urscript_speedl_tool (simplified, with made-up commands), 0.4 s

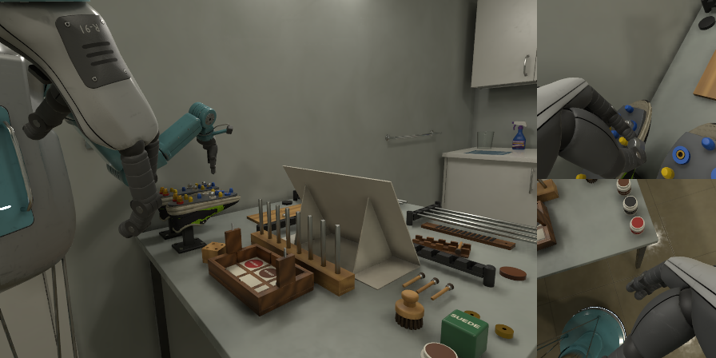R -161 37 265, -58 66 49, 71 70 -9, 96, tips 15 -12 123, 21 106 124, 4 106 125. L -211 162 1112, 0 100 0, 14 0 -99, 4, tips 15 -34 124, 16 -60 125, 7 -45 62. Base. Camera 416, -1 18 98, 100 4 0

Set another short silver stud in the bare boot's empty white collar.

right: speedl(in_tool([0.000, 0.000, 0.000, 0.00, 0.00, 0.00]), a=5)
right: rq_move(0)
right: set_thumb([0.000, 0.000, 0.000])
right: set_index([0.000, 0.000, 0.000])
right: set_middle([0.000, 0.000, 0.000])
left: speedl(in_tool([-0.054, 0.044, 0.043, 0.00, 0.00, -0.56]), a=5)
left: rq_move(255)
left: set_thumb([0.000, 0.000, 0.000])
left: set_index([0.000, 0.000, 0.000])
left: set_middle([0.000, 0.000, 0.000])
set_base([0.000, -0.001, 0.000])
